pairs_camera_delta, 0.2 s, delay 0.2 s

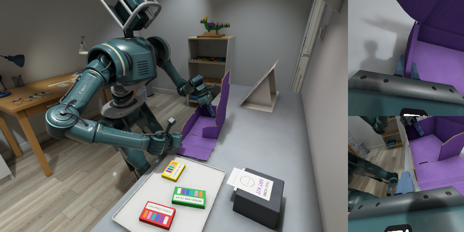R 16 88 836, 39 -7 92, 91 16 -37, 0. L 222 -12 1019, 49 84 21, -41 44 -80, 9. Base. Camera 1278, -3 -89 -46

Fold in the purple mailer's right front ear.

R: position x=+75 y=-1 z=+7 rotation rx=+3.4 ry=-0.2 rz=-1.6 grip=+1 | L: position x=+0 y=+0 z=+0 rotation rx=-0.2 ry=+0.0 rz=+0.0 grip=-9 | base forward=+0 left=+0 turn_left=+0.0
